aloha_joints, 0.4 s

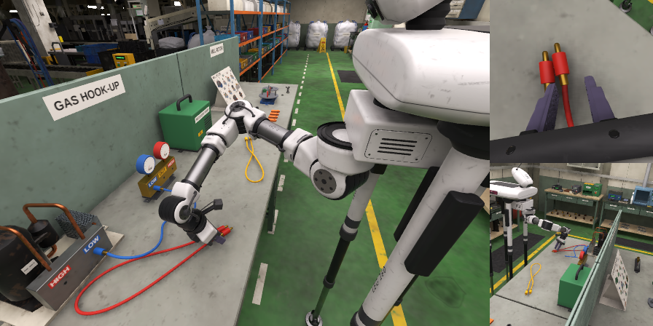R joints 39 98 -110 120 -80 95 24, 563 34 26, -30 -40 -87, -81 59 1, 34. Torso joints 684. Base. Camera 346 481 637, 21 -81 -55, -97 -25 -2
[0.682, 1.719, -1.928, 2.101, -1.393, 1.661, 0.421, 0.31, 0.684, 0.000, 0.000, 0.000]

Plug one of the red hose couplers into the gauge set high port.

[0.690, 1.713, -1.944, 2.070, -1.414, 1.655, 0.384, 0.31, 0.684, 0.000, 0.000, 0.000]
